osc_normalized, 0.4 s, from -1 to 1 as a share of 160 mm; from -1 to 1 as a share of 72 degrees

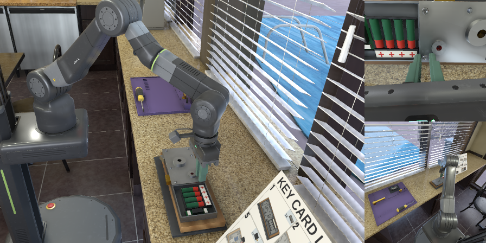R 512 -468 942, 0 1 -100, -8 100 1, 14. Base. Camera 261 -1140 1544, 23 83 -51, 97 -24 5

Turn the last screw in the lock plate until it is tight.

[-0.004, 0.001, 0.001, -0.001, -0.003, 0.618, 0.75, 0.000, 0.000, 0.000]
